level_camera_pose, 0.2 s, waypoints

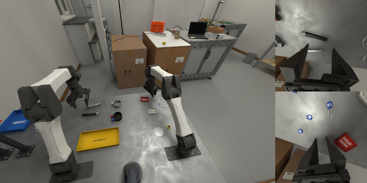R 145 624 613, 1 100 -1, -66 0 -75, 28. L -381 538 421, 2 100 -5, -99 1 -17, 75. Camera 650, 0 69 73, 100 0 0
R536656403501600499434500425028 L405634355502600495401501483075

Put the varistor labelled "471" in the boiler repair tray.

R539654396501600499433500426028
